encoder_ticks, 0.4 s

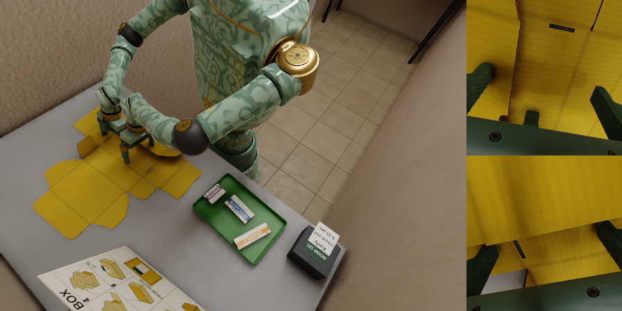R joints 45 35 -65 94 68 -88 62, 475 -173 17, 23 7 -97, -30 95 0, 109. L joints 79 -1 -109 81 89 -86 44, 427 -44 53, 19 6 -98, 93 30 20, 110. Torso joints 362. Base. Camera 540 543 876, -40 -38 -84, -78 61 9
2565,2447,1303,3121,2818,1051,2750,109,2949,2039,806,2972,3064,1066,2548,110,362,0,0,2048

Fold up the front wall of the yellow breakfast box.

2560,2430,1289,3093,2803,1054,2739,110,2932,2028,782,2948,3003,1077,2575,110,359,0,0,2048
